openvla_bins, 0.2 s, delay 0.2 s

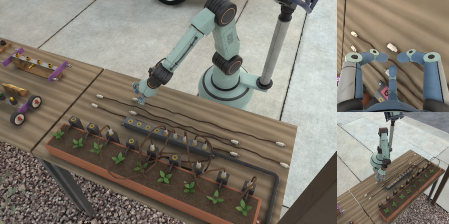R -143 -84 1385, -47 32 83, 73 66 16, 23, tips 0 -20 133, 17 9 132, -17 9 132. Base. Camera 1908, -3 -64 -77

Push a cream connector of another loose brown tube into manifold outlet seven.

120 132 139 128 122 121 41 128 128 128 128 128 128 128 128 128 128 128 128
